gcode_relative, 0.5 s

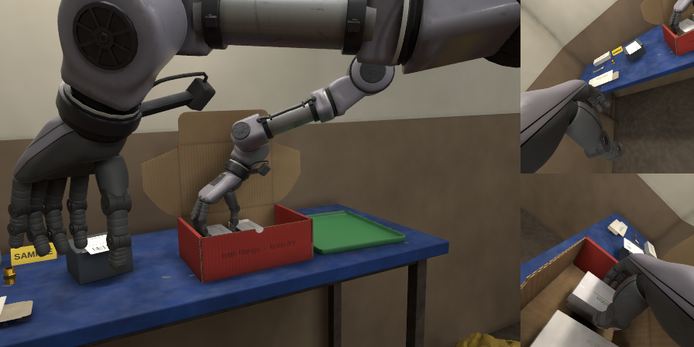R 509 -178 77, 1 0 -100, 82 57 0, 51, tips 15 12 124, 23 79 125, 5 79 126, -14 79 122, -34 76 109. L 498 377 234, 1 0 -100, -86 51 -1, 69, tips 15 -4 124, 24 -89 126, 5 -89 125, -15 -89 122, -37 -91 108. Base. Camera 277 741 367, 14 -98 -16, -99 -13 -3

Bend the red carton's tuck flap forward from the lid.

T1 G91 G1 X-7.6 Y3.0 Z66.0 A1.4 B-0.4 C1.0 S83.8
T1 M100 (thumb) 0.9 -15.2 0.1
T1 M100 (index) 1.8 17.5 0.1
T1 M100 (middle) 0.0 18.4 0.1
T1 M100 (ring) -1.9 18.6 0.1
T1 M100 (little) -4.5 16.9 -1.8
T2 G91 G1 X-22.1 Y-27.7 Z-2.5 A1.2 B-7.3 C-16.0 S45.3
T2 M100 (thumb) -0.9 -4.3 0.0
T2 M100 (index) -0.3 6.9 0.0
T2 M100 (middle) 0.0 7.7 0.1
T2 M100 (ring) 0.4 7.7 0.0
T2 M100 (little) 0.9 4.4 -0.6
